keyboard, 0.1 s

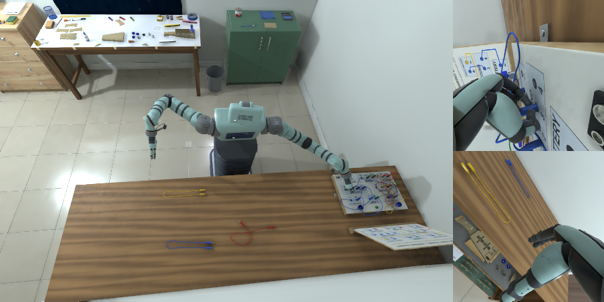R -386 1199 691, -15 99 0, 8 1 -100, 81, tips 13 -10 103, 18 89 104, 3 90 105. L 912 1352 524, 74 67 -11, 12 3 99, 1, tips 13 -29 90, 15 -48 93, 6 -38 52. Base. Camera 1389, 4 86 51, 100 -5 0

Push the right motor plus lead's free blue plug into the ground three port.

L> a1 f1 s1 x1
